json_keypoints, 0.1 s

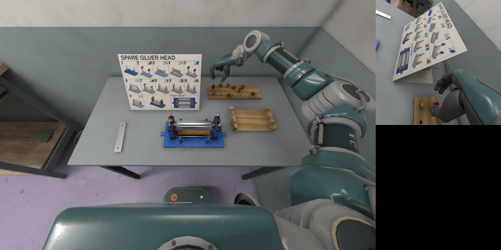R 666 -163 155, 0 1 -100, 53 85 1, 32, tips 15 23 125, 23 70 125, 6 70 125, -10 40 66, -21 40 59. Base. Head 0 60. Camera 122 -4 602, 50 0 -86, 0 -100 0
{"arm": {"points": [666.3, -163.7, 275.4, 652.4, -184.8, 155.2, 679.8, -140.4, 155.5], "thumb": [14.9, 23.1, 124.5], "index": [23.5, 70.4, 125.0], "middle": [6.3, 70.3, 125.2], "ring": [-9.6, 40.3, 66.3], "little": [-20.9, 39.6, 59.1]}, "base": [0.0, 0.0, 0.000], "head": [-0.001, 1.040]}

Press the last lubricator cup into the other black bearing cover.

{"arm": {"points": [675.7, -171.3, 224.9, 662.0, -193.7, 104.9, 688.7, -148.7, 104.9], "thumb": [15.3, 23.4, 124.5], "index": [23.4, 70.4, 125.0], "middle": [6.3, 70.4, 125.2], "ring": [-9.7, 40.8, 65.6], "little": [-20.7, 39.6, 59.3]}, "base": [0.2, -0.1, 0.000]}
